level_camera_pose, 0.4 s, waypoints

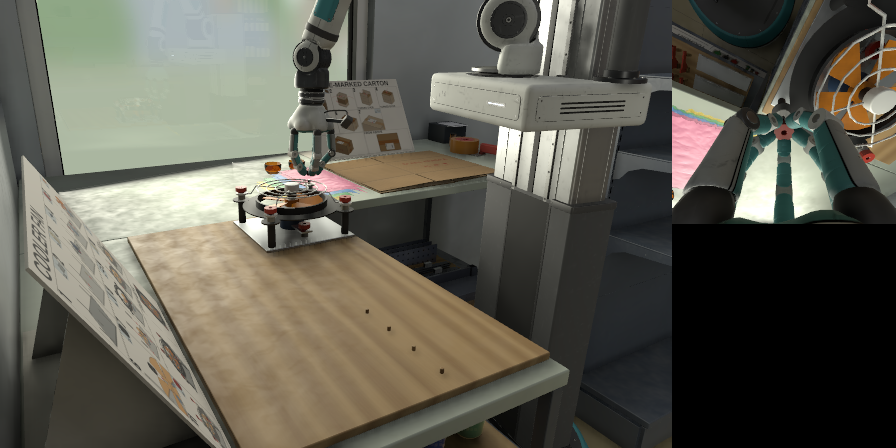R -58 297 1233, -2 100 -6, -100 -3 -5, 19, tips 0 -17 146, 16 -5 146, 10 14 146, -10 14 146, -17 -5 146. Base. Camera 1243, 0 33 94, 100 -1 0
R485574558498600494400497495019t500500500i500500500m500500500r500500500l500500500 B500500500

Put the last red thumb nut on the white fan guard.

R485576558498600494400498494004t500509495i489503494m490491493r507490493l511504494
